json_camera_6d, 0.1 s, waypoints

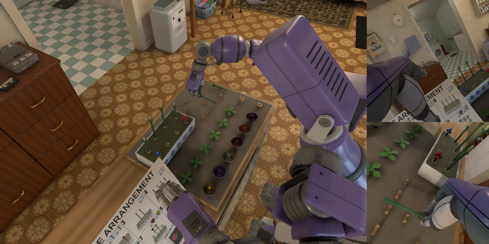R 74 -133 1162, 19 47 86, -58 76 -29, 0, tips 15 39 125, 17 54 126, 6 44 69, -10 41 62. L 2 194 557, -17 22 96, 63 77 -6, 96, tips 15 12 123, 21 -106 124, 4 -106 125, -13 -107 122. Base. Camera 909, -7 -62 -78
{"right": {"position": [0.074, -0.133, 1.162], "rotation": [0.795, 0.442, -0.416, -0.576, 0.765, -0.289], "gripper": 0.000, "thumb": [0.015, 0.039, 0.125], "index": [0.017, 0.054, 0.126], "middle": [0.006, 0.044, 0.069], "ring": [-0.010, 0.041, 0.062]}, "left": {"position": [0.002, 0.194, 0.557], "rotation": [0.756, -0.594, 0.274, 0.630, 0.774, -0.063], "gripper": 0.096, "thumb": [0.015, 0.012, 0.123], "index": [0.021, -0.106, 0.124], "middle": [0.004, -0.106, 0.125], "ring": [-0.013, -0.107, 0.122]}, "base": [0.000, 0.000, 0.000]}

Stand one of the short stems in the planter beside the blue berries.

{"right": {"position": [0.070, -0.125, 1.092], "rotation": [0.779, 0.599, -0.183, -0.625, 0.722, -0.296], "gripper": 0.000, "thumb": [0.016, 0.046, 0.123], "index": [0.018, 0.048, 0.124], "middle": [0.006, 0.044, 0.069], "ring": [-0.010, 0.041, 0.061]}, "left": {"position": [0.002, 0.194, 0.557], "rotation": [0.756, -0.594, 0.274, 0.630, 0.774, -0.062], "gripper": 0.096, "thumb": [0.015, 0.012, 0.123], "index": [0.021, -0.106, 0.124], "middle": [0.004, -0.106, 0.125], "ring": [-0.013, -0.107, 0.122]}, "base": [0.000, 0.000, 0.000]}
